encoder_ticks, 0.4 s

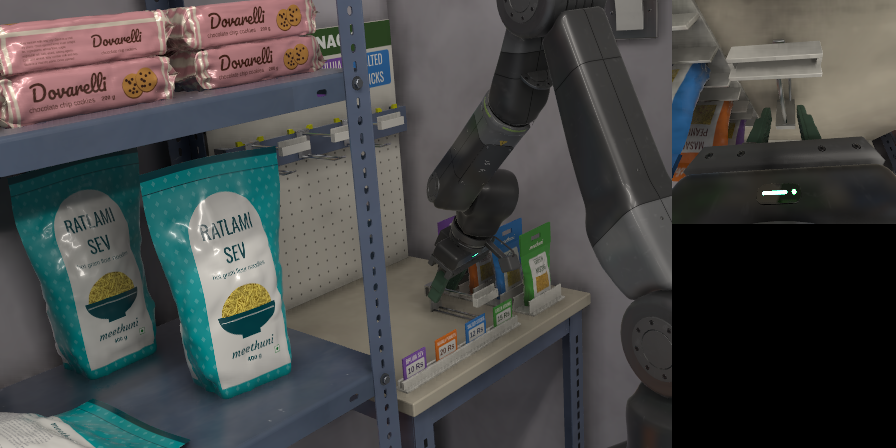R joints -5 36 97 19 16 -35, 605 3 42, 51 14 -85, -36 93 -7, 36. Torso joints 332. Base. Camera -539 658 547, 89 -36 -27, -40 -91 -10
1996,2457,3152,2268,2235,1655,36,332,0,0,2048

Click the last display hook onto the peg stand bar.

1994,2462,3150,2268,2232,1656,0,332,0,0,2048
